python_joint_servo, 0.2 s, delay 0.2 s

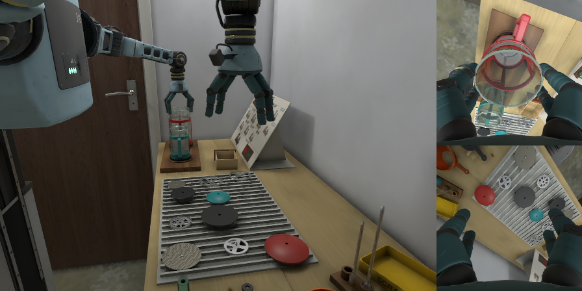R joints 117 20 -110 99 -66 77 117, 430 -28 1082, 0 0 -100, -71 71 0, 110, tips 19 -63 131, 19 63 131, -19 63 131, -19 -63 131. L joints 74 92 -89 63 -83 77 -15, 337 684 958, 0 1 -100, 97 25 0, 81, tips 19 47 131, 19 -49 131, -19 -50 131, -19 48 131. Torso joints 760. Base. Camera 284 -582 1201, 17 93 -32, 98 -18 -1
right.servo_j([2.047, 0.351, -1.927, 1.735, -1.146, 1.336, 2.040])
right.gripper.move(0.110)
right.move_thumb(0.019, -0.063, 0.131)
right.move_index(0.019, 0.063, 0.131)
right.move_middle(-0.019, 0.063, 0.131)
right.move_ring(-0.019, -0.063, 0.131)
left.servo_j([1.297, 1.597, -1.554, 1.093, -1.448, 1.340, -0.267])
left.gripper.move(0.081)
left.move_thumb(0.019, 0.047, 0.131)
left.move_index(0.019, -0.049, 0.131)
left.move_middle(-0.019, -0.050, 0.131)
left.move_ring(-0.019, 0.048, 0.131)
torso.move(0.760)
base.move(0.000, 0.000, 0.000)

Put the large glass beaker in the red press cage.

right.servo_j([2.045, 0.343, -1.927, 1.724, -1.144, 1.339, 2.038])
right.gripper.move(0.109)
left.servo_j([1.264, 1.570, -1.580, 1.057, -1.413, 1.293, -0.285])
left.gripper.move(0.065)
left.move_thumb(0.019, 0.018, 0.128)
left.move_index(0.021, -0.002, 0.122)
left.move_middle(-0.017, -0.003, 0.122)
left.move_ring(-0.017, 0.002, 0.122)
